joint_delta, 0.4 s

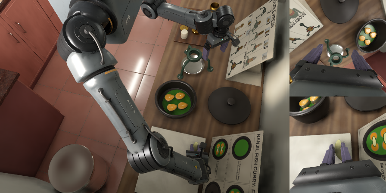R joints 52 39 -118 52 -18 42 -160, 399 -280 59, -10 65 -76, 99 16 0, 23. L joints -1 6 -22 110 40 -107 118, 390 157 242, 0 -12 -99, -72 -69 8, 94. Torso joints 677. Base. Camera 337 -529 1120, -22 39 -90, 95 28 -11

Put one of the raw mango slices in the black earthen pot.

R540630544766494335569497 L500501500500500500500500 B500500500
